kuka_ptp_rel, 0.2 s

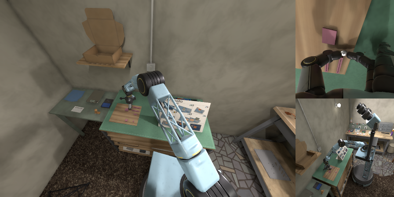R joints -41 63 7 72 -10 44 36, 639 586 842, 2 1 -100, 96 26 2, 12, tips 0 -21 157, 30 108 171, 0 15 160, -30 111 168. Torso joints 591. Base. Head 15 48. Camera 16 224 1741, 65 17 -74, 26 -97 0

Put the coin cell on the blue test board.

PTP_REL {A1 0.03, A2 -0.55, A3 0.04, A4 0.19, A5 0.06, A6 0.36, A7 -0.04}
GRIP(0.0)
